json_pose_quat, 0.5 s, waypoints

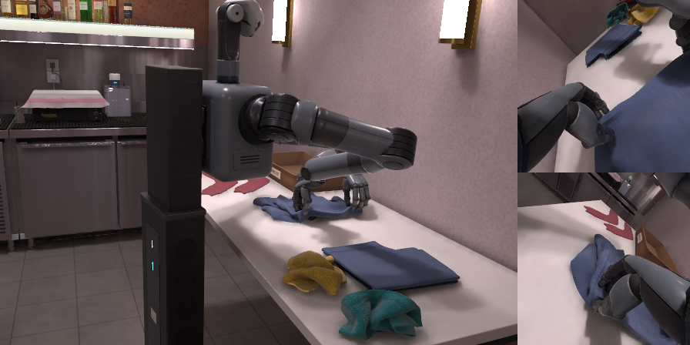R 385 64 843, -1 2 -100, 15 99 1, 26, tips 17 25 124, 25 68 125, 6 68 124, -14 68 121. L 590 38 844, 0 -2 -100, 15 99 -2, 28, tips 17 -25 124, 26 -69 125, 6 -69 125, -15 -69 121. Base. Camera -552 -1159 1367, 51 82 -25, 86 -52 4
{"right": {"position": [0.385, 0.064, 0.843], "rotation": [0.004, -0.077, -0.997, -0.008], "gripper": 0.026, "thumb": [0.017, 0.025, 0.124], "index": [0.025, 0.068, 0.125], "middle": [0.006, 0.068, 0.124], "ring": [-0.014, 0.068, 0.121]}, "left": {"position": [0.590, 0.038, 0.844], "rotation": [0.002, -0.073, -0.997, 0.008], "gripper": 0.028, "thumb": [0.017, -0.025, 0.124], "index": [0.026, -0.069, 0.125], "middle": [0.006, -0.069, 0.125], "ring": [-0.015, -0.069, 0.121]}, "base": [0.000, 0.000, 0.000]}

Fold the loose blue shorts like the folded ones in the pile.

{"right": {"position": [0.373, 0.097, 0.923], "rotation": [0.006, -0.211, -0.978, 0.000], "gripper": 0.036, "thumb": [0.017, 0.020, 0.124], "index": [0.026, 0.072, 0.125], "middle": [0.006, 0.073, 0.124], "ring": [-0.015, 0.073, 0.121]}, "left": {"position": [0.591, 0.090, 0.925], "rotation": [-0.002, 0.058, -0.998, 0.001], "gripper": 0.036, "thumb": [0.017, -0.020, 0.123], "index": [0.026, -0.073, 0.125], "middle": [0.006, -0.073, 0.124], "ring": [-0.015, -0.073, 0.121]}}
